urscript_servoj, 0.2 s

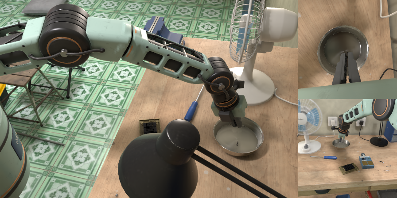R joints 29 71 6 49 -9 37 122, 774 -367 58, 35 -18 -92, 53 -77 35, 4. Torso joints 248. Camera 269 -783 775, 32 65 -69, 87 -49 -5
servoj([0.4995, 1.2444, 0.1057, 0.8635, -0.1593, 0.6385, 2.1326])
rq_move(241)
set_torso([0.248])

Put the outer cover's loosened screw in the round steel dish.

servoj([0.4983, 1.2518, 0.1047, 0.8605, -0.1596, 0.6345, 2.1337])
rq_move(254)
